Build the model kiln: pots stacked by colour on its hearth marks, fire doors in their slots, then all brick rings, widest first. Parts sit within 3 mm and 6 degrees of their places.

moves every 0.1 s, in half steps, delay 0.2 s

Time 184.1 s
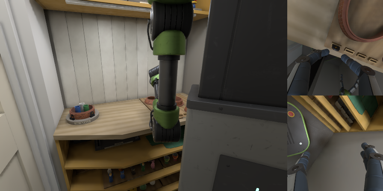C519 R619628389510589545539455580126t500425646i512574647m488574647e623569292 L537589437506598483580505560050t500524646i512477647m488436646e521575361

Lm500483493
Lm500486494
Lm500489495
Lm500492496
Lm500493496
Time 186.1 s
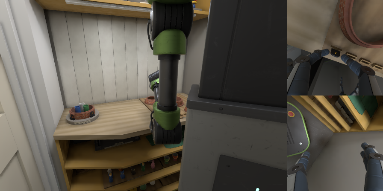C519 R619628389510589545539455580126t500425646i512574647m488574647e623569292 L537597438506598483579505561070t500524646i512477647m488396628e521574357

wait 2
Lt500497500i500502500m500500499
hold
Lm500500499
Lt500497500i500502500m500501501
Lt500497500m500501501
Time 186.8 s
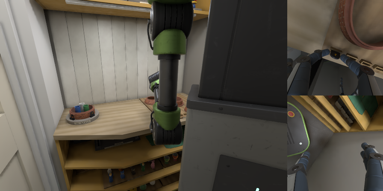C519 R619628389510589545539455580126t500425646i512574647m488574647e623569292 L537598438506598483579505561066t500521646i512479647m488398629e521574357

Lt500497500m500501501
Lt500497499i500502500
L499500497t500496499m500501501
hold
Lt500497500i500502500m500501501
hold
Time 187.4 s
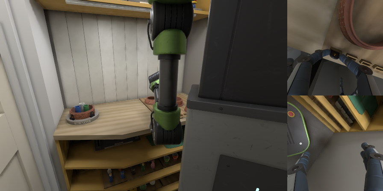C519 R619628389510589545539455580126t500425646i512574647m488574647e623569292 L537598438506598483579505561062t500518646i512480647m488399630e521574356

hold
Lt500496499
L498498499
L498484499
L496466498502500501500
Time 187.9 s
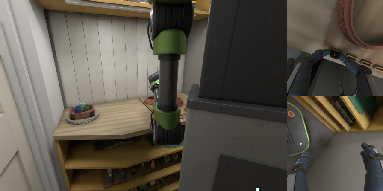C519 R619628389510589545539455580126t500425646i512574647m488574647e623569292 L537597438506598483579505561061t500518646i512480647m488399630e521574356

L478450495510494502500
L452442491521492507500
L412454493533498518500
L379470499541512530500
L362486518546530545500
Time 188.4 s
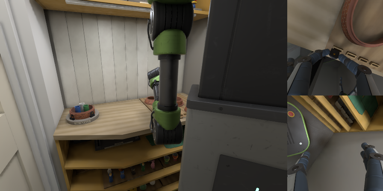C519 R619628389510589545539455580126t500425646i512574647m488574647e623569292 L532589437504600491577502563061t500517646i512479648m488399630e522574354

L358494538545546558500
L360500558540558565500
L362502565534564569500
L363502562527570570500
L365502552521574569500
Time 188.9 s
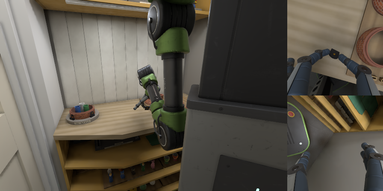C519 R619628389510589545539455580126t500425646i512574647m488574647e623569292 L502587445472592527590515542061t500517646i512479648m488399630e528573352

L369502532514578569500
L375502513508580568500
L385500489504580567500
L394502468500582567500
L401502447496582566500
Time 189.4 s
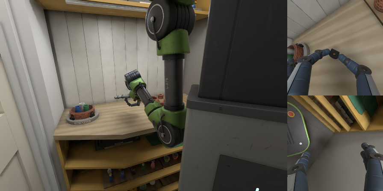C519 R619628389510589545539455580126t500425646i512574647m488574647e623569292 L473586454456567560582557495061t500517646i512479648m488399630e529574358

L406502434494582565500
L411500428491580563500
L414500425488580564500
L419500429484580565500
L422500432481578566500
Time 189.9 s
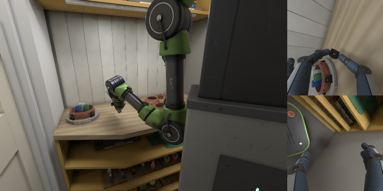C519 R619628389510589545539455580126t500425646i512574647m488574647e623569292 L452586443473551582530585457061t500517646i512479648m488399630e530575364

L425498440477578566500
L429498448473576565500
L432498456469576563500
L434496461465576561500
L436494467463576558500
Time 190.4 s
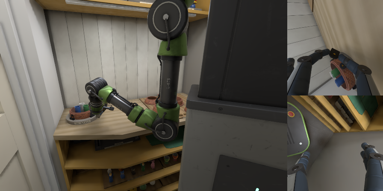C519 R619628389510589545539455580126t500425646i512574647m488574647e623569292 L436586430497556583460575447061t500517646i512479648m488399630e519575369

L436494471459576556500
L436494477458576554500
L432496480454576552500
L422496484449576548500
L413494485447574543500
